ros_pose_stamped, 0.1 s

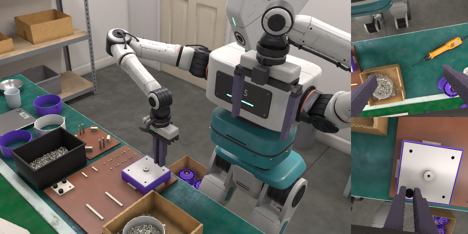R 305 -197 98, 1 -1 -100, 2 -100 1, 14. L 321 169 448, 0 0 -100, 0 100 0, 128. Base. Camera 997 519 928, -61 -57 -54, -69 72 3
right_pose: {position: {x: 0.3053, y: -0.1972, z: 0.0984}, orientation: {x: 1.000, y: 0.011, z: 0.003, w: 0.006}}
right_gripper: {position: 0.0145}
left_pose: {position: {x: 0.3213, y: 0.1689, z: 0.4479}, orientation: {x: 0.000, y: -1.000, z: 0.000, w: 0.000}}
left_gripper: {position: 0.1280}
base: {forward: 0.0000, left: 0.0000, turn_left: 0.000}

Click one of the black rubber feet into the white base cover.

right_pose: {position: {x: 0.2936, y: -0.1892, z: 0.0824}, orientation: {x: 1.000, y: 0.010, z: -0.003, w: 0.002}}
right_gripper: {position: 0.0001}
left_pose: {position: {x: 0.3218, y: 0.1686, z: 0.4482}, orientation: {x: 0.000, y: -1.000, z: 0.000, w: 0.000}}
